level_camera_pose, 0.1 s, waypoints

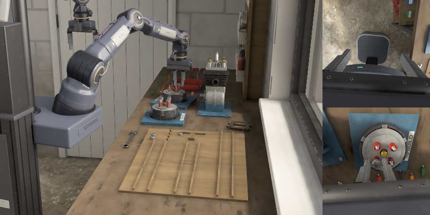R 87 571 2109, 0 100 0, -96 0 29, 25. L -347 377 1996, 0 100 0, 94 0 -33, 110. Base. Camera 668, 0 31 95, 100 0 0
R522643777500600500404500529025 L413594749500600500594500467110 B500500500

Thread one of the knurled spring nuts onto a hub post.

R522643777500600500404500529028
